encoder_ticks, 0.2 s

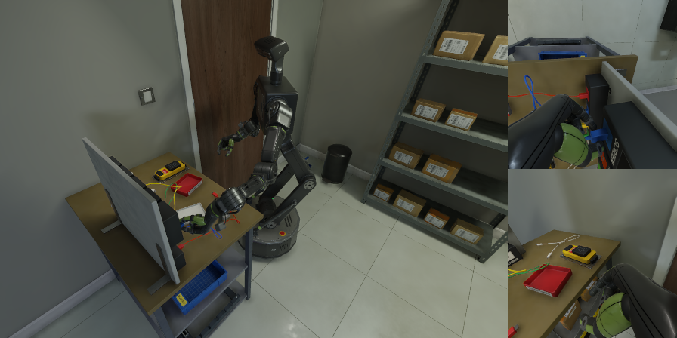R joints 10 5 -72 126 -37 -93 109, 323 95 121, 38 59 -71, 85 -53 0, 19, tips 15 23 124, 15 71 125, 6 43 74, -10 41 66, -21 39 59. L joints 30 51 38 55 54 -88 120, 488 690 216, 97 -20 -12, 11 -4 99, 10, tips 16 -29 124, 15 -64 126, 6 -44 73, -10 -41 64, -22 -40 58. Torso joints 457. Base. Camera 336 1299 909, -13 -79 -60, -99 14 3
2162,2101,1230,3477,1628,986,3292,19,15,23,124,15,71,125,6,43,74,-10,41,66,-21,39,59,2394,2629,2485,2673,2664,1046,3414,10,16,-29,124,15,-64,126,6,-44,73,-10,-41,64,-22,-40,58,457,0,0,2048

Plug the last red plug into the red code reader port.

2162,2101,1229,3477,1628,986,3292,18,15,23,124,15,71,125,6,43,74,-10,41,66,-21,39,59,2359,2635,2521,2697,2675,1026,3413,10,15,-29,124,16,-64,126,6,-44,74,-10,-41,66,-22,-40,58,457,0,0,2048
